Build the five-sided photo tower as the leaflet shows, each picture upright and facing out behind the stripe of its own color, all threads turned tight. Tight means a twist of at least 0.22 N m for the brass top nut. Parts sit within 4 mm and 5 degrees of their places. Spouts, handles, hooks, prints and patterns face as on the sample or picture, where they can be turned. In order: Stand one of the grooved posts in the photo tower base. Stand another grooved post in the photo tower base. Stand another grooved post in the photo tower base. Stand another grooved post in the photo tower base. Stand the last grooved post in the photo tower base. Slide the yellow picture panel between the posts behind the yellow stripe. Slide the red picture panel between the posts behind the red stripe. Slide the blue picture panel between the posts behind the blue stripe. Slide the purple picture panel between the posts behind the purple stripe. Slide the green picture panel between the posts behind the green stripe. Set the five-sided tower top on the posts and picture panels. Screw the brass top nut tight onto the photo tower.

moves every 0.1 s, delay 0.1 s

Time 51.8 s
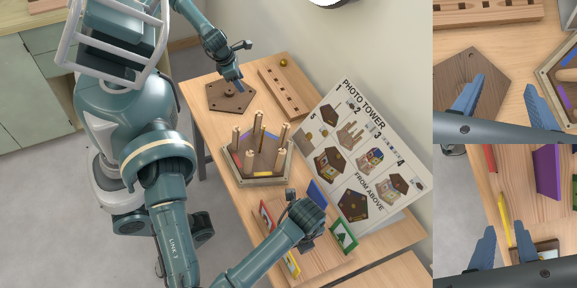C556 R548724315504600502592496538026e487691273 L520730468543590497495499400056e448672527

L482528539501513498500e448513512
L486531529501510499500e463511506
L492528517501506499500
L497521508500503500503
L499511502
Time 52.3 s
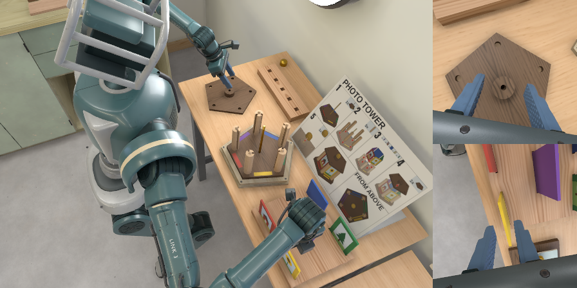C556 R548723315504600502592496538026e487691273 L514744481545589490479500402059e430678530

L500503501500500500500
L500500500
hold
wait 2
R500509500
R501519499499500499500
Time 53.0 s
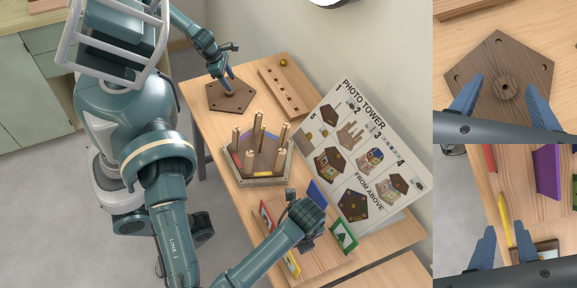C556 R548724315504600502592495538026e486691273 L514745481545589490479500402059e430678530

R501527498
R500531499
R500528499
R500520499
R500510500
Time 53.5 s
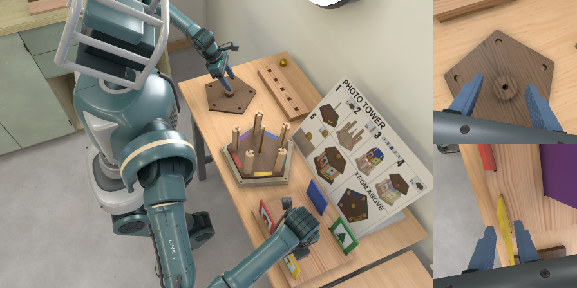C556 R548738315505600501592495538026e483694273 L514745481545589490479500402059e430678530

hold
hold
R500500500499500500474
hold
R500500500500500500500
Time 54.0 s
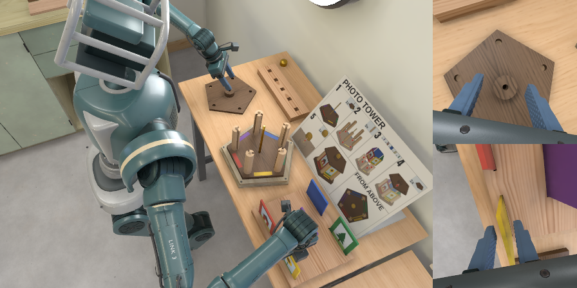C556 R548740315505600500592495538016e483694273 L514745481545589490479500402059e430678530

hold
hold
hold
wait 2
R500492500
R500484500
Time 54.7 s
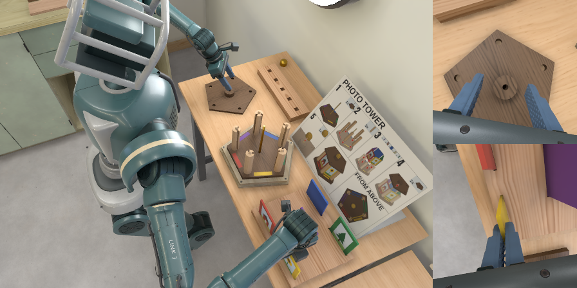C556 R548739315505600501592495538004e483694273 L514745481545589490479500402059e430678530

R500475501500498500500
R500468504500495500500
R501459511499490500500
R503454520499486501500
R506457534499481501500
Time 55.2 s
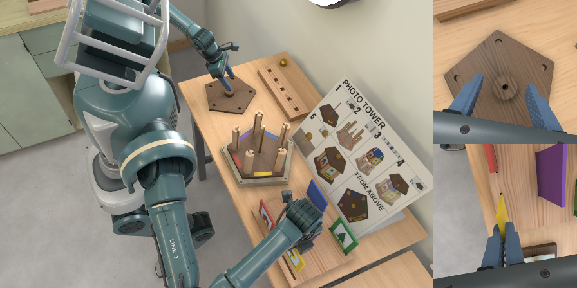C556 R548722318505600500588495548004e491687274 L514745481545589490479500402059e430678530

R508465545499477501500
R508474552499475501500
R507481556500473501500e536448525
R502484557500472501500e533455529
R496484558500472501500e530461532
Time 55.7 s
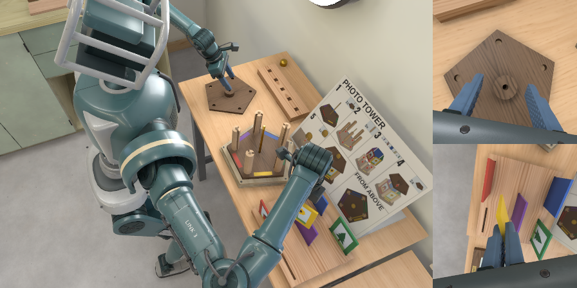C556 R552706344503600499558499581004e510659284 L514745481545589490479500402059e430678530

R488483557501472501500e526465534
R481484555501473502500e522469534
R476485552501475501500e518472534
R472486550501478501500e515475535
R471489546500482501500e513478534
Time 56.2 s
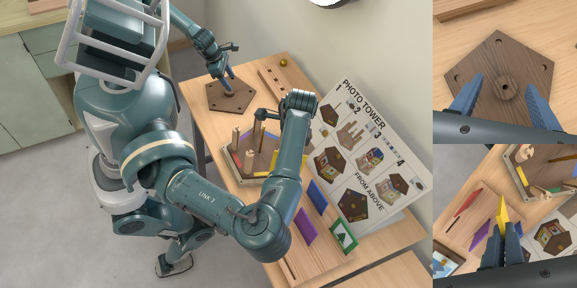C556 R543697373501600500513500599004e521642303 L514745481545589490479500402059e430678530

R474493539500487501500e511482532
R483501527501492501500
R491508515
R496507506501499500500
hold
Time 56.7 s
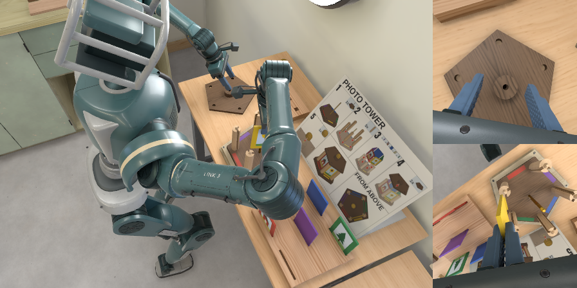C556 R533697388500600500496500600004e525636314 L514745481545589490479500402059e430678530

hold
hold
R503505501
R505509502
R506511502499499499500
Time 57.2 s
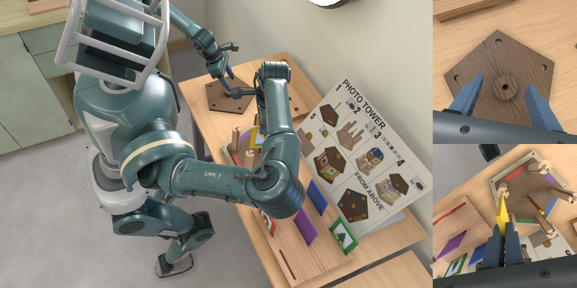C556 R533698389500600500495500600004e526637314 L514745481545589490479500402059e430678530

R506509502
R504506501
hold
R500500500
hold
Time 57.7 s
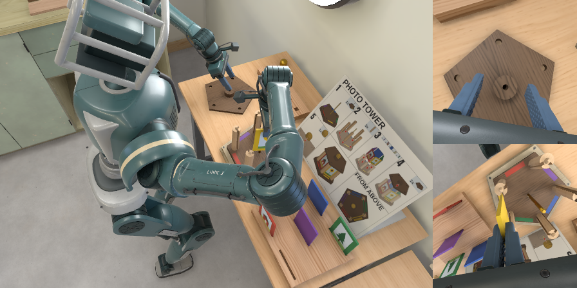C556 R535702389501600499495501600004e527638316 L514745481545589490479500402059e430678530

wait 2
R500503500
R500507500
R500508500
R500507500
R500507500
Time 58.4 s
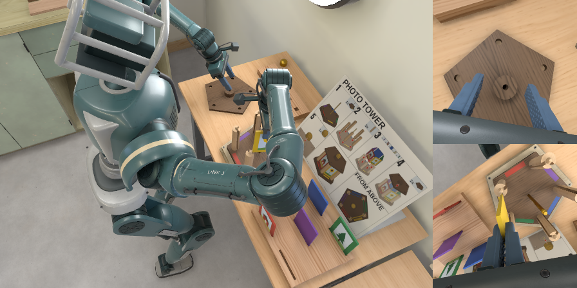C556 R535705389501600499494501600004e527638316 L514745481545589490479500402059e430678530

R500507500
hold
hold
hold
R500508500
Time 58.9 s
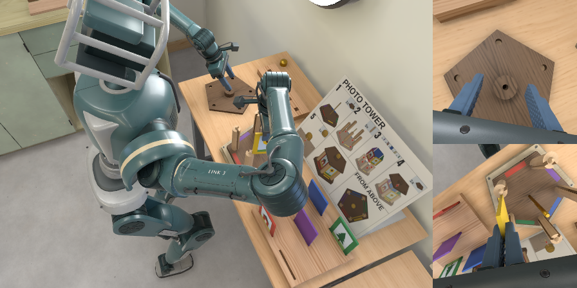C556 R535706389501600499494501600004e528639316 L514745481545589490479500402059e430678530

R500518500500500499500
R501528500e508511503
R501533500e509513504
R501537500500501500500e509514505
R500536500e509514506
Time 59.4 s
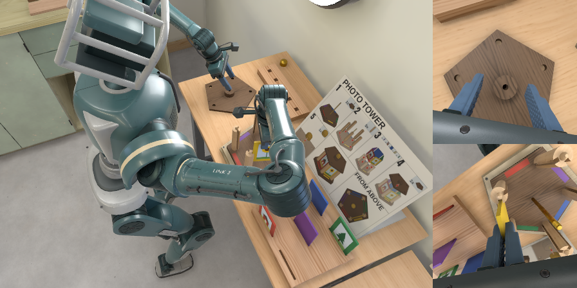C556 R535721389501600499495501600004e531644318 L514745481545589490479500402059e430678530

R500529500
R501522500
R501516500
R501512500500500499500
R501506500
